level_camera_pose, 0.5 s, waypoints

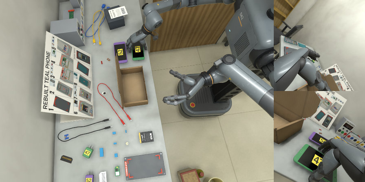R -31 918 620, 1 99 -13, -100 0 -8, 87, tips 17 -5 124, 28 98 125, 6 98 125, -17 98 121. L 108 640 252, -96 8 26, 25 -12 96, 96, tips 17 13 122, 29 -106 124, 6 -107 125, -18 -107 121. Base. Camera 1792, -4 94 34, 100 4 0
R492730405501599487400500492087t500500500i500500500m500500500r500500500 L527660313404508526525488596096t500500500i500500500m500500500r500500500 B500500500

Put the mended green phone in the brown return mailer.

R492731405501599486400500492059t501522501i499486501m500490500r500490500
